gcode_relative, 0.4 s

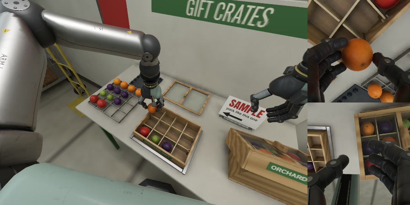R 438 -311 276, -1 0 -100, -26 -97 0, 30, tips 0 -24 144, 23 23 146, 0 23 146, -23 23 146. L 493 99 132, 0 -2 -100, -27 96 -2, 46, tips 0 30 144, 23 -25 146, 0 -34 147, -23 -26 146. Base. Camera 130 15 608, 63 13 -77, 20 -98 0

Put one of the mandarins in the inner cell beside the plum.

T1 G91 G1 X-0.3 Y-0.4 Z0.0 A0.0 B0.0 C0.0 S29.9
T2 G91 G1 X-53.3 Y-74.1 Z0.0 A-0.4 B-0.4 C3.5 S30.8
